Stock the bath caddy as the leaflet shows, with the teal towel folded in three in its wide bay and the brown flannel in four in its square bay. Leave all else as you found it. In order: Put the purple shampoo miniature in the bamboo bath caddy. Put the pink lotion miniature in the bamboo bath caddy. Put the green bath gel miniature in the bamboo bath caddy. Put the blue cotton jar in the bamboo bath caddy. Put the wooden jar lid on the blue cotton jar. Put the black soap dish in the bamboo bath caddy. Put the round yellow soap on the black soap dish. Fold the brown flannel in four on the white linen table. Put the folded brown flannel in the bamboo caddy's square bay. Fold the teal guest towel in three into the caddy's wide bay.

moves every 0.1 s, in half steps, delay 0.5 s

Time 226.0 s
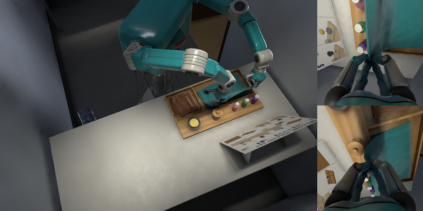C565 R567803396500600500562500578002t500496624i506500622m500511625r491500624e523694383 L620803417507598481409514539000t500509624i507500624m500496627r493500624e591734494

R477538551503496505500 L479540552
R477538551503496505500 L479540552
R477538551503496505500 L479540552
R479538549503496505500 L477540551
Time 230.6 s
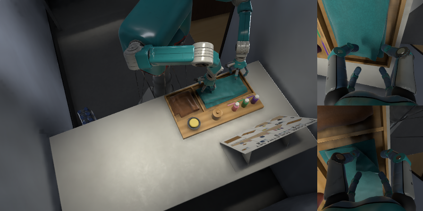C565 R552822432486599507555502583068t500459623i540500623m500540623r460500623e533705403 L606822453507598480409515539069t500541623i541500623m500459623r458500623e602736529

hold
R500502500500494500500t500508500i492500500m500492500r508500500 L498496499
R501504498501486498500t500512500i488500500m500488500r512500500 L500488497502500501500
R502504497502478497500t500512500i488500500m500488500r512500500 L501480496
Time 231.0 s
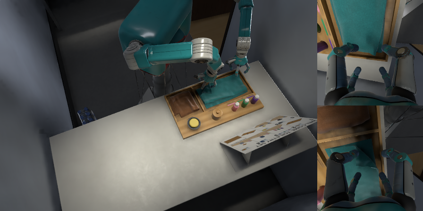C565 R552817433486599507555502583069t500458623i541500623m500541623r458500623e532702403 L605817454507598481409515539069t500541623i541500623m500459623r458500623e603733530

R502506497501470496500t500512500i488500500m500488500r512500500 L501474493504500501500
R502506497501466496500t500503499i496500499m500495499r504500499 L501470493506500502500
R504506495502466497500t500508497i488500496m500487496r513500496 L502470491504500501500
R504506495502466497500t500502500i498500500m500498500r503500500 L502468491504500501500
